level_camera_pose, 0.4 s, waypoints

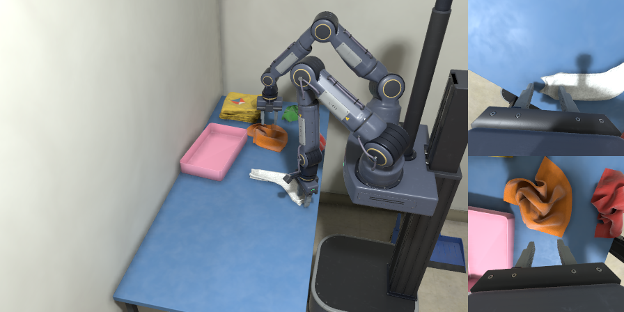R 128 1016 1596, -1 100 0, 99 1 -11, 46. L 239 1132 1207, -2 100 8, -33 -8 94, 50. Base. Camera 1159, -2 60 80, 100 3 0
R532754649499600500599501489046 L560783552498600508467492594050 B500500500

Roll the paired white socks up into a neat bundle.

L560786552497600508467491594049
